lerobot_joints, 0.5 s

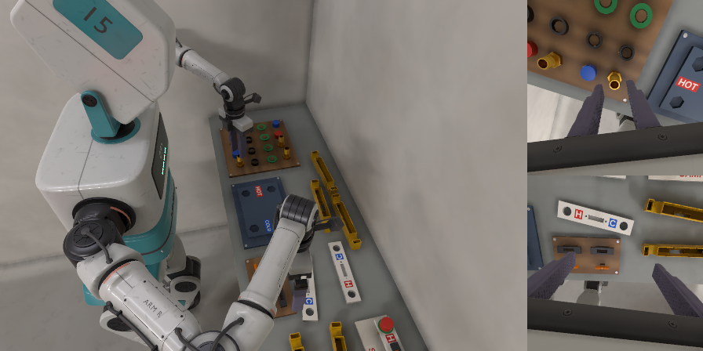R joints 91 51 -87 111 -88 93 -119, 426 -217 167, 0 0 -100, 0 -100 0, 128. L joints 70 83 -84 129 -101 80 -98, 322 346 75, 0 0 -100, 57 -82 0, 38. Torso joints 389. Base. Camera 325 -643 991, 6 68 -73, 99 -10 -2
{"right_j1.pos": 90.8, "right_j2.pos": 50.7, "right_j3.pos": -86.7, "right_j4.pos": 111.1, "right_j5.pos": -88.1, "right_j6.pos": 93.4, "right_j7.pos": -119.4, "right_grip.pos": 100, "left_j1.pos": 70.4, "left_j2.pos": 83.3, "left_j3.pos": -84.5, "left_j4.pos": 129.0, "left_j5.pos": -100.8, "left_j6.pos": 80.5, "left_j7.pos": -98.4, "left_grip.pos": 30, "t1.pos": 388.5, "forward.pos": 0.0, "left.pos": 0.0, "turn_left.pos": 0.0}

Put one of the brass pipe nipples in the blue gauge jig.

{"right_j1.pos": 90.8, "right_j2.pos": 50.7, "right_j3.pos": -86.7, "right_j4.pos": 111.1, "right_j5.pos": -88.1, "right_j6.pos": 93.4, "right_j7.pos": -119.4, "right_grip.pos": 100, "left_j1.pos": 66.5, "left_j2.pos": 81.4, "left_j3.pos": -86.7, "left_j4.pos": 126.3, "left_j5.pos": -104.8, "left_j6.pos": 76.2, "left_j7.pos": -93.5, "left_grip.pos": 30, "t1.pos": 388.6, "forward.pos": 0.0, "left.pos": 0.0, "turn_left.pos": 0.0}
